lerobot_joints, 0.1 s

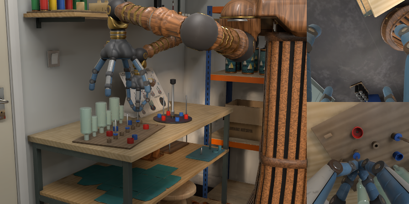R joints 45 95 -103 113 88 -73 52, 629 -165 929, 3 4 -100, 96 26 4, 1, tips 0 -9 179, 9 0 179, 0 11 180, -12 0 179. L joints 84 96 -75 123 103 -99 130, 503 447 1135, 0 0 -100, 0 -100 0, 195, tips 0 110 179, 110 0 179, 0 -110 179, -110 0 179. Torso joints 310. Base. Camera -25 1847 1357, 27 -95 -18, -96 -27 0
{"right_j1.pos": 45.4, "right_j2.pos": 94.9, "right_j3.pos": -103.4, "right_j4.pos": 113.1, "right_j5.pos": 88.3, "right_j6.pos": -72.6, "right_j7.pos": 52.2, "right_grip.pos": 1, "right_thumb_x.pos": 0.0, "right_thumb_y.pos": -9.5, "right_thumb_z.pos": 178.6, "right_index_x.pos": 9.3, "right_index_y.pos": 0.3, "right_index_z.pos": 179.4, "right_middle_x.pos": -0.2, "right_middle_y.pos": 11.5, "right_middle_z.pos": 179.5, "right_ring_x.pos": -11.9, "right_ring_y.pos": 0.2, "right_ring_z.pos": 178.9, "left_j1.pos": 84.4, "left_j2.pos": 96.0, "left_j3.pos": -75.0, "left_j4.pos": 123.0, "left_j5.pos": 103.3, "left_j6.pos": -99.1, "left_j7.pos": 130.5, "left_grip.pos": 100, "left_thumb_x.pos": 0.0, "left_thumb_y.pos": 109.7, "left_thumb_z.pos": 178.8, "left_index_x.pos": 109.8, "left_index_y.pos": 0.0, "left_index_z.pos": 178.8, "left_middle_x.pos": 0.0, "left_middle_y.pos": -109.7, "left_middle_z.pos": 178.9, "left_ring_x.pos": -109.8, "left_ring_y.pos": 0.0, "left_ring_z.pos": 178.8, "t1.pos": 309.7, "forward.pos": 0.0, "left.pos": 0.0, "turn_left.pos": 0.0}

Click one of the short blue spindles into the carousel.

{"right_j1.pos": 46.5, "right_j2.pos": 96.5, "right_j3.pos": -101.9, "right_j4.pos": 114.2, "right_j5.pos": 90.2, "right_j6.pos": -73.4, "right_j7.pos": 51.9, "right_grip.pos": 0, "right_thumb_x.pos": 0.0, "right_thumb_y.pos": 0.5, "right_thumb_z.pos": 173.7, "right_index_x.pos": -6.1, "right_index_y.pos": 0.2, "right_index_z.pos": 170.4, "right_middle_x.pos": 0.0, "right_middle_y.pos": -4.4, "right_middle_z.pos": 170.3, "right_ring_x.pos": 2.2, "right_ring_y.pos": 0.1, "right_ring_z.pos": 170.3, "left_j1.pos": 84.5, "left_j2.pos": 95.8, "left_j3.pos": -75.2, "left_j4.pos": 123.2, "left_j5.pos": 103.0, "left_j6.pos": -99.0, "left_j7.pos": 130.5, "left_grip.pos": 100, "left_thumb_x.pos": 0.0, "left_thumb_y.pos": 109.7, "left_thumb_z.pos": 178.8, "left_index_x.pos": 109.8, "left_index_y.pos": 0.0, "left_index_z.pos": 178.8, "left_middle_x.pos": 0.0, "left_middle_y.pos": -109.7, "left_middle_z.pos": 178.9, "left_ring_x.pos": -109.8, "left_ring_y.pos": 0.0, "left_ring_z.pos": 178.8, "t1.pos": 312.7, "forward.pos": 0.0, "left.pos": 0.0, "turn_left.pos": 0.0}
